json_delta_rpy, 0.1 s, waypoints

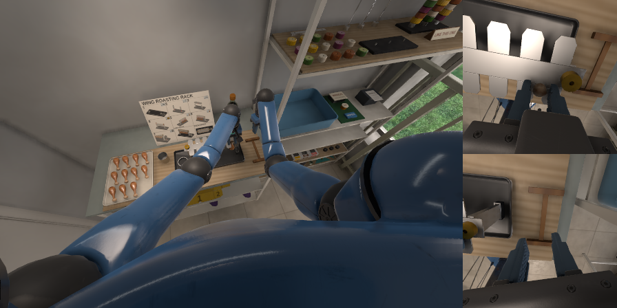R 602 -298 213, 0 0 -100, 27 -96 0, 36. L 577 -139 183, 0 0 -100, 0 -100 0, 28. Base. Head -14 60. Camera 95 -16 904, 49 -12 -87, -24 -97 0

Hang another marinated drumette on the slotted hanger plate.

{"right": {"position": {"x": 0.0, "y": -0.7, "z": 0.5}, "rotation": {"roll": 0.0, "pitch": -0.1, "yaw": 0.2}}, "left": {"position": {"x": -0.8, "y": -0.2, "z": -0.9}, "rotation": {"roll": 0.0, "pitch": 0.3, "yaw": 0.0}}, "base": {"forward": -0.2, "left": 0.0, "turn_left": 0.0}, "head": {"pan": -0.3, "tilt": -0.3}}
